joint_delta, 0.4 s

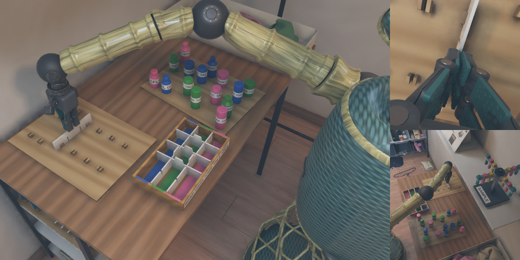R joints 111 4 47 52 -46 -74 -40, 970 8 869, 0 1 -100, 96 -28 0, 3. Torso joints 499. Camera 362 663 1726, 17 -65 -74, -96 -29 3

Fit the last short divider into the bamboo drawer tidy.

R541514504552505498576497
